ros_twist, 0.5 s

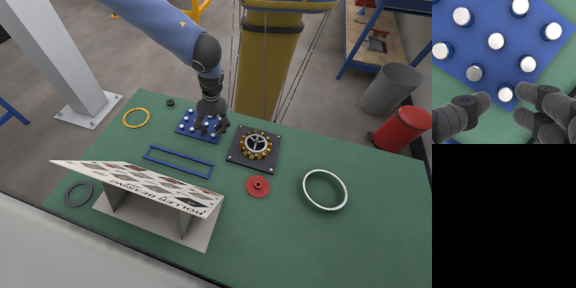R 549 -244 60, 0 1 -100, -33 95 1, 25, tips 0 -26 177, 15 22 179, -15 21 178. Base. Camera 1049 -172 707, -56 -6 -83, -11 99 0

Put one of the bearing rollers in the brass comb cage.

twist: {linear: {x: -0.001, y: -0.002, z: -0.015}, angular: {x: 0.00, y: 0.00, z: 0.00}}
gripper: {position: 0.018}
thumb: {thumb_x: 0.000, thumb_y: 0.006, thumb_z: 0.001}
index: {index_x: 0.000, index_y: 0.000, index_z: 0.000}
middle: {middle_x: 0.000, middle_y: 0.000, middle_z: 0.000}
cmd_vel: {linear: {x: 0.000, y: 0.000}, angular: {z: 0.000}}
